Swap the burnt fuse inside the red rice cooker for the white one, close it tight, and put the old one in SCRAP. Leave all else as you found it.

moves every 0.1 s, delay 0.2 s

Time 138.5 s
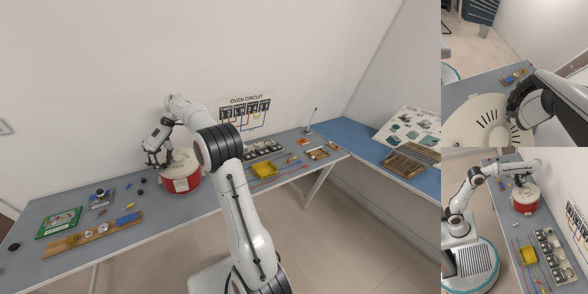C537 R431623380499600500432500427021t522544677i535586679m509587678r485561579l468560572e500550319

R502499499501531500500t500496500i499507499m500505500r500499506l501497507
R502498499501536500500i499504499r500497510l501496509
R501498498501537501500t500501500r500498505l501498505
R501498498502537501500r500500503l501500502
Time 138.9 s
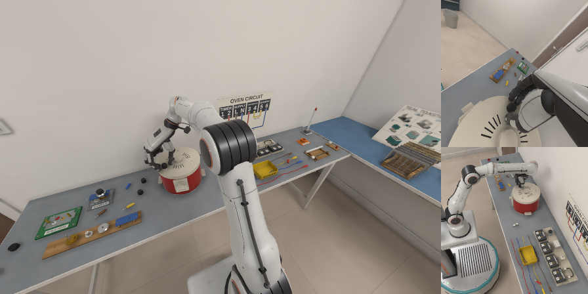C537 R432623380501600499410501457034t521539677i534594678m509593678r485560584l469558577e505544312

R502498498502537500500r500500503l501500502
R502498498502536500500
R501499499502534500500r500500503l500500502
R501499499502531500500r500499502l501500502
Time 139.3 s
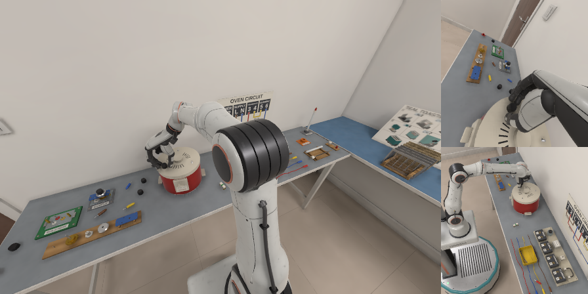C537 R432623380501600499402501518033t521539677i534594678m509593678r486559591l469556582e514535293

R501499499502529500500
R501499499502525500500r500499501l501499501
R500499499502523500500r500499501
R500498499502522500500
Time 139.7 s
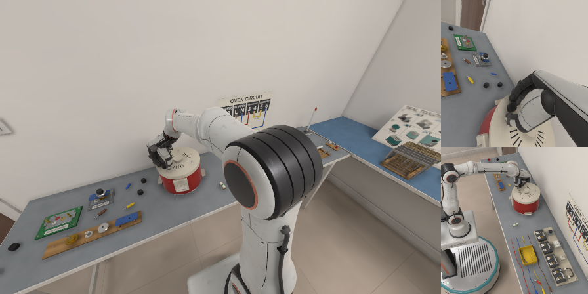C537 R432623380500600499418501558033t521539677i534594678m509593678r486558593l470556584e518532284

R501499499501521499500
R501499499501521499500
R500499499501521499500
R500499499501522499500
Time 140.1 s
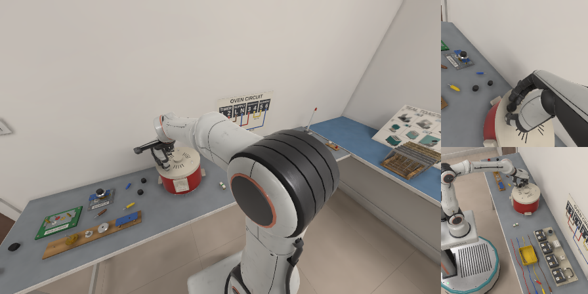C537 R432623380500600499438500579033t521539677i534594678m509593678r486557594l470555584e519532280

R500499500501525499500
R500499500501529499500
R500498500501533499500
R500498501501536499500
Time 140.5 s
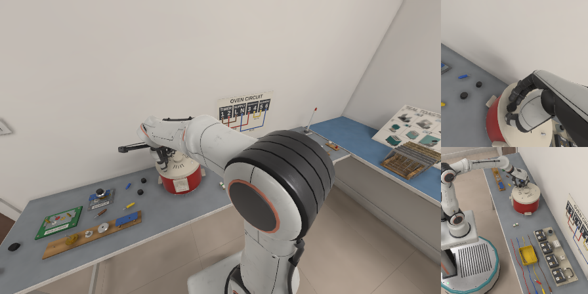C537 R431623380499600499470501595033t521539677i534594678m509593678r486557594l470555584e518532280

R500499501501537498500
R500499500501538498500
R500499500500538499500
R500499500500537499500
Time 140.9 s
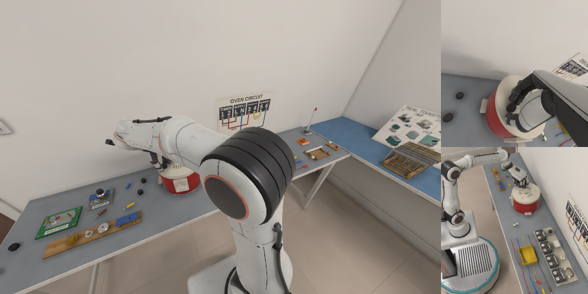C537 R431622380499600500530500595033t521539677i534594678m509593678r486557594l470555584e507534286

R500500500500537498500t500502500
R500500500500532498500t500506500i500496500m500495500
R500500500499525499500t500506500
R501499500499516500500t500506500i500495500m500495500
